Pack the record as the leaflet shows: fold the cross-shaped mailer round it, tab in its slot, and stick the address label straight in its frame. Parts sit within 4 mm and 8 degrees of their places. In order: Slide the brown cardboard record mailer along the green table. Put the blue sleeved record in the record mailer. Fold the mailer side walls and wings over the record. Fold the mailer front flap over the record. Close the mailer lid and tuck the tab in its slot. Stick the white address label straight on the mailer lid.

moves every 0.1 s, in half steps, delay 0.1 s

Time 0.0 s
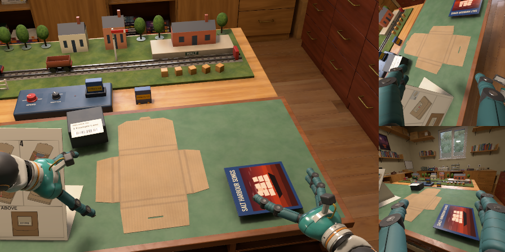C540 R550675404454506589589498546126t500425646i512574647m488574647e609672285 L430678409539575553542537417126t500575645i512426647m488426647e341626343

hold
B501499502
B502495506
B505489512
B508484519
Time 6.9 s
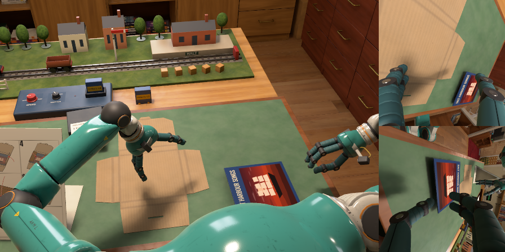C540 R584706452422562488439421490028t500477646i512522647m488522647e650645392 L474704456537589526580455539126t500575645i512426647m488426647e404673385

L466528531512522558500
L465528532512522558500
L466528531511522556500
L477516519507514536500
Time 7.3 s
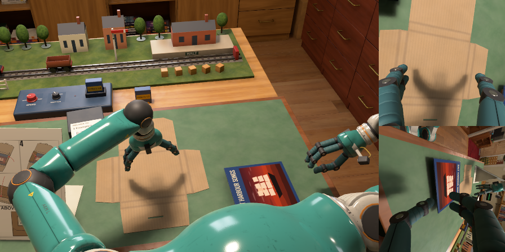C540 R584706452422562488439421490028t500477646i512522647m488522647e650645392 L466711463501595531598492520126t500575645i512426647m488426647e410665393

L492504506503504513500
hold
hold
L503530503500500500500
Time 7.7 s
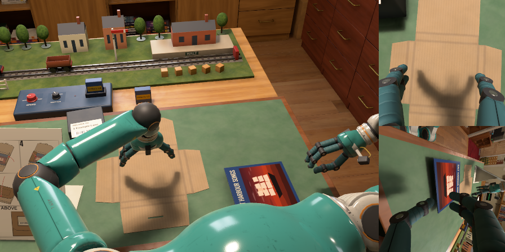C540 R584706452422562488439421490028t500477646i512522647m488522647e650645392 L463712464492594533599503516126t500575645i512426647m488426647e412663395

L505556506
L505558506
L502544506
L501534502500502500500
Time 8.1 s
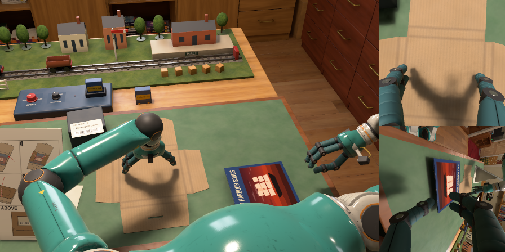C540 R584706452422562488439421490028t500477646i512522647m488522647e650645392 L464722466492594533599503516126t500575645i512426647m488426647e414668395

L500522500
L500512500
hold
hold
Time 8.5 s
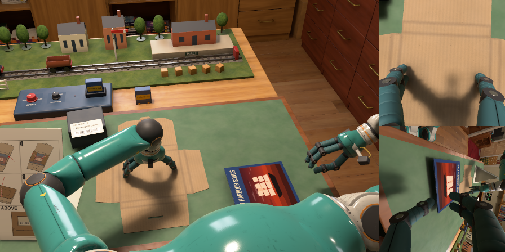C540 R584706452422561488439421490028t500477646i512522647m488522647e650645392 L464726466492594534599503515126t500575645i512426647m488426647e414670395

L502506499
R500500500 L502508499
L500510500
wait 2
L504510502498498501500
L511508504498496501500
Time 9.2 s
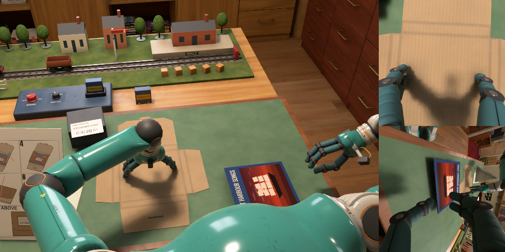C540 R584706452422561488439421490028t500477646i512522647m488522647e650645392 L464726466493594534599502515126t500575645i512426647m488425646e414671395

L519508507498496501500m500502501
L526508512498494501500
L531508516500492503500t500499501m500504502
L535508517500492503500t500498501m500505502
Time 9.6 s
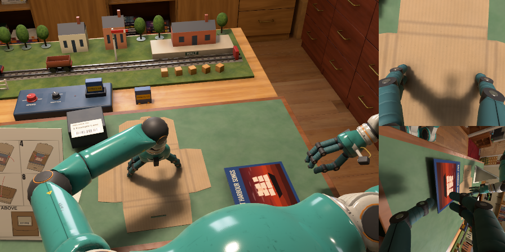C540 R584706452422562488439421490028t500477646i512522647m488522647e650645392 L469727468492594533598502519126t500576645i512426647m488423645e418671397

L533508517498492501500m500505502
L528508515498492501500m500506502
L522508510500494503500
L515508506500496503500m500507503
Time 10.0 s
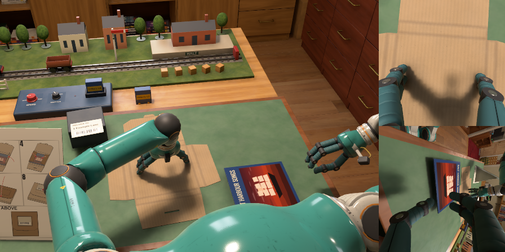C540 R584706452422562488439421490028t500477646i512522647m488522647e650645392 L475727471490594533597502524126t500576645i512426647m488424646e425671401

L508508504
Lm500507502
Lm500507502
hold
Lt500498500
L505508506498496501500t500497501
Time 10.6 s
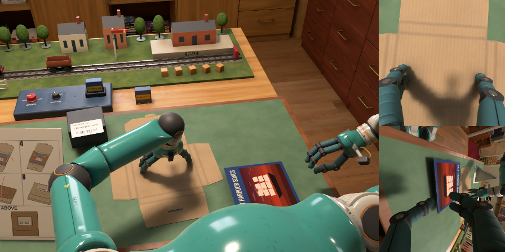C540 R584706452422562488439421490028t500477646i512522647m488522647e650645392 L476726472489594533597502525126t500576645i512426647m488426646e428671402

L510508512498494501500
L513508515500494500500m500506503
L512508514500494500500
L508500509
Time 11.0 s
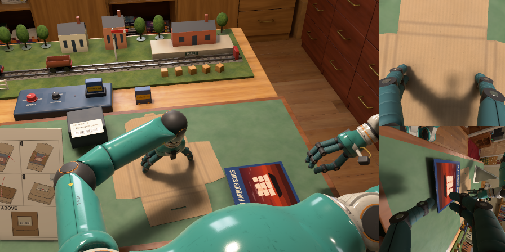C540 R584706452422561488439421490028t500477646i512522647m488522647e650645392 L478726474488594532596502528126t500575645i512426647m488426646e431670403

L501490504m500507503
L489468499m500506502
L478448495t500501500m500501500
L472440492t500502499m500496498
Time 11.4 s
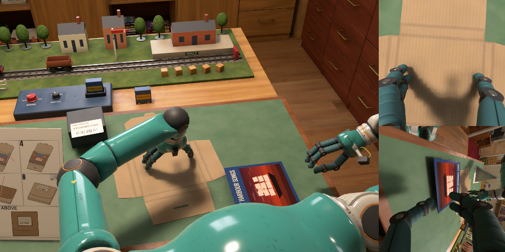C540 R584706452422561488439421490028t500477646i512522647m488522647e650645392 L478723475488594532595502530126t500573646i512426647m488431649e431668404

L474442493m500494498
L485464497
L496488498
hold
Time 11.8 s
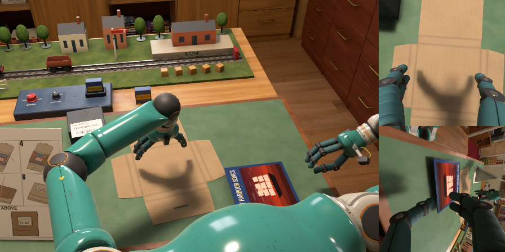C540 R584706452422561488439421490028t500477646i512522647m488522647e650645392 L473712474488594532595502530126t500575645i512426647m488427647e426663403

hold
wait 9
R479532500 L482502494500496500500t500495500i500504500m500504500e488510492
R456562498 L464502491502492499500t500487500i500512500m500512500
R451566497e480494545 L458502491500490497500i500512500
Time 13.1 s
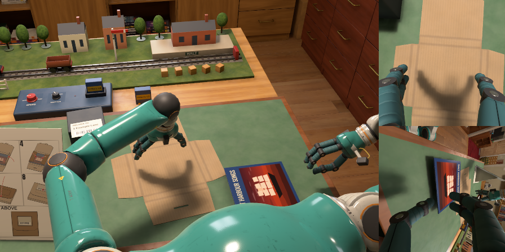C540 R582709452422561488440421490028t500477646i512522647m488522647e649644394 L472712473487594532595503531126t500574645i512427647m488427647e425663403

R459558498500502500500e486510536 L463502490500492497500t500490500i500511500m500510499
R462540498e494520521 L464502488500492497500t500493500i500511500m500510499
R462524495 L460502489502490499500t500495500i500511500m500511500
R461510494 L457500489502490499500t500495500i500511500m500511500
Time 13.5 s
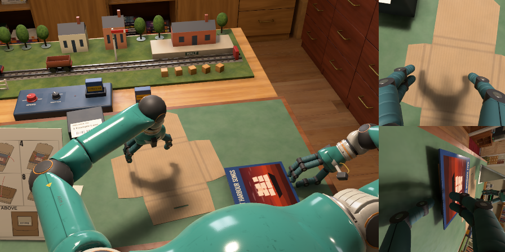C540 R572721451422561488440421490028t500477646i512522647m488522647e646646402 L463713471487594531593500538101t500560646i512442647m488441647e418665399

R462506492t500501500i500498500m500498500 L456504488500492497500t500494500i500511499m500512499
R475504495t500504500i500495500m500495500 L458502488500492497500t500493500i500511495m500511496
R490504498 L458500488500490497500t500492500i500512490m500512490
R500504500t500504501i500495500m500495500 L460500489502490499500t500492499i500513485m500513485
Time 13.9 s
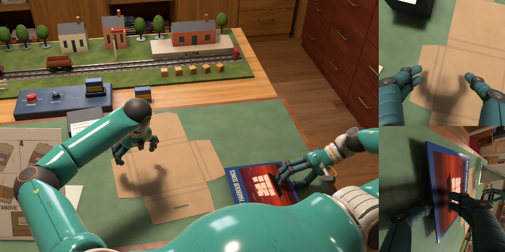C540 R565723450422561488440421490023t500480645i512521647m488521647e645648404 L453713468486594531590499544080t500553646i512456646m488456646e412665394

R503504500t500504501i500495500m500495500 L458502491502490499500t500491496i500511488m500511488
R503504500t500504500i500495500m500495500 L457502489500490497500t500491492i500510493m500510493
R503504500t500505500i500495500m500495500 L457500489500492497500t500491489i500508498m500508498
Rt500505500i500500499m500500499 L457502489502490499500t500488487m500505499
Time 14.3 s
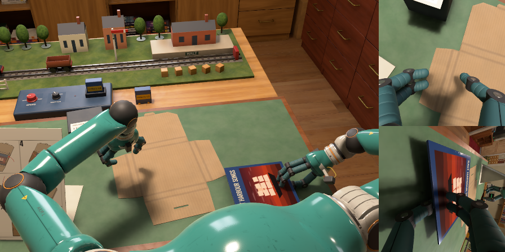C540 R565723450422561488440421490013t500485646i512516647m488516647e645649403 L444713466485594531586497551054t500542642i512471631m488470631e406665389

R503504500t500505500i500500499m500500499 L457502489502490499500t500490491m500504500
R503506500t500505498i500493498m500493498 L458502488500490497500t500492495
R503506500i500491498m500491498 L458500488502492496500t500494499
L471500493502494499500t500505504i500501500m500501500
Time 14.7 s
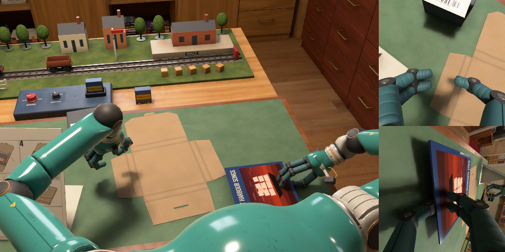C540 R565724450422561488440421490011t500489646i512517647m488517647e645649403 L434713463485594531582495557036t500529630i512476631m488476631e401665384

Lt500497500i500500499
L500502500i500499500
Li500499500
R502506499500502497500
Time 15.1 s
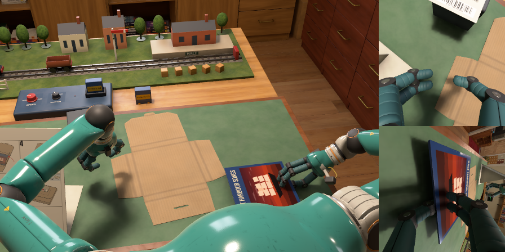C540 R565724450421561488440420490009t500490645i512516647m488516647e645650403 L430713462484594531580494559033t500527630i512477630m488477631e399665382

Re502508496
Re510532487
Re512550477
Re511554475
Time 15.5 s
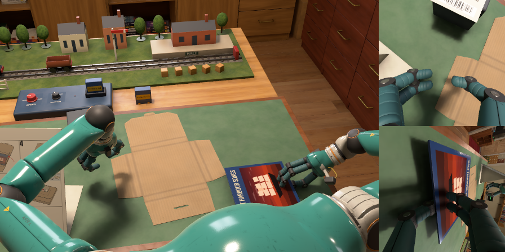C540 R565724450421561488440421491009t500490645i512516647m488516647e646652402 L430713462484594531580494559032t500525629i512476630m488477631e398665382

Re508556475
Re504562476
R500504500e499566477
R500478500498500501500e500536484
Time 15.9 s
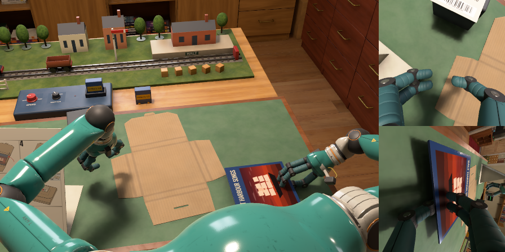C540 R566724450421561488440421491009t500490645i512516647m488516647e648665396 L430713462484594531580494559032t500525629i512476630m488477631e398665382

R502442499498500507500i500493498m500493498e504506486
R500416500499500508500t500505498e507490486
R500410500498500510500t500507497e507486489
R500410500499498511500t500507497i500497499m500497499
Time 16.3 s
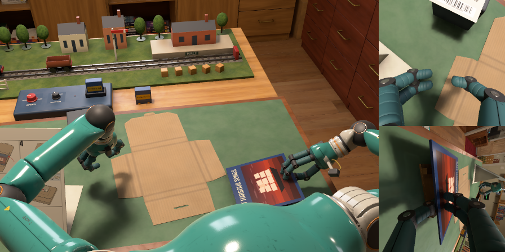C540 R566713450419558488443418492003t500490645i512511646m488511646e649669392 L430713462484594531580494559032t500525629i512476630m488477631e398665382

R501410502499498511500i500496499m500496499
R497414500499500511500t500506497i500495498m500495498
R490420498499498511500i500494498m500494498
R469438494502494509500t500506497i500493497m500493497
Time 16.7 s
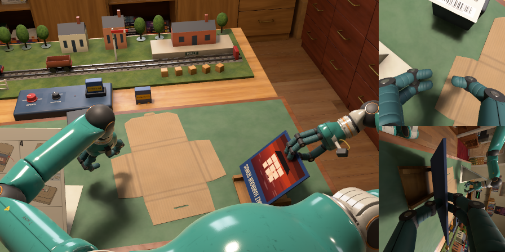C540 R566693450415551488450414492000t500494643i512511646m488511646e650665391 L430713462484594531580494559032t500525629i512476630m488477631e398665382

R444460492507492505500t500507498i500492497m500492497
R426478489511488501500t500507497i500491497m500491497
R417488488517486499500t500508496i500491496m500491496
R420494489523482499500t500509496i500490496m500490496e479476549
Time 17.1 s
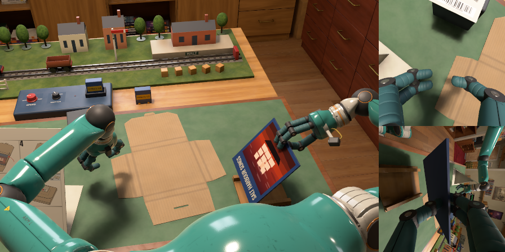C540 R554683448414549484453413485000t500494643i512511646m488511646e648660397 L430713462484594531580494559032t500525629i512476630m488477631e398665382

R427498491526478499500t500510495i500489495m500489495
R435498494527476498500
R442498496527476498500t500512495i500488495m500488495
R448498497528474500500
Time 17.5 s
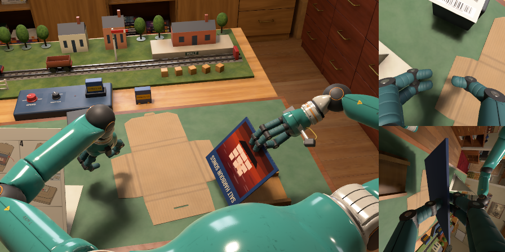C540 R538682446418553480456419462000t500494643i512510646m488510646e643654409 L430713462484594531580494559032t500525629i512476630m488477631e399665382

R453498497527474501500t500513493i500487494m500487494
R457500499526474499500
R462500501526474499500t500514492i500485493m500485493
R464498501526474499500
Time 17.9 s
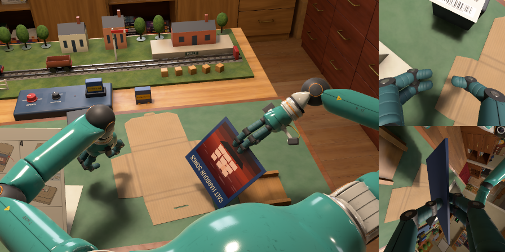C540 R527682445423559475466429438000t500495643i512510646m488510646e635657420 L430713462484594531580494559032t500525629i512476630m488477631e399665382

R466498500526474499500t500515492i500484493m500484493
R469500500527474501500
R470500502526474499500t500517491i500483492m500483492
R473500502526474499500
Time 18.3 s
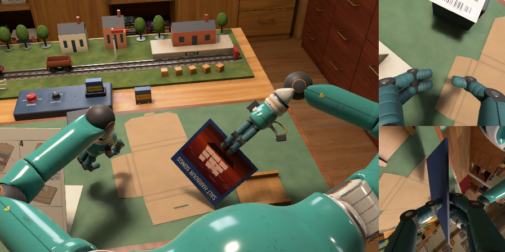C540 R520682445428564472481444420000t500495643i512510646m488510646e627662429 L430713462484594531580494559032t500525629i512476630m488477631e399665382

R473500502526472499500t500518489i500482491m500482491
R476500502524472498500
R477498504526472499500t500519488i500481490m500481490
R478500502524472501500
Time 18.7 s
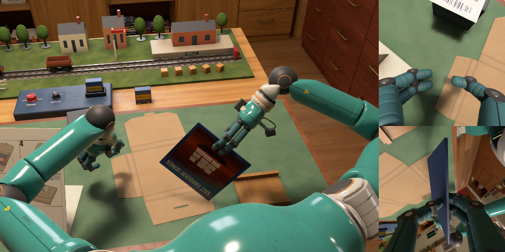C540 R514682446435570471499461408000t500495643i512510646m488510646e618665436 L430713462484594531580494559032t500525629i512476630m488477631e399665382

R478500502523472499500t500520488i500480490m500479490
R478500502523472499500
R478502502526472499500t500521486i500479489m500478488
R480502504524472498500
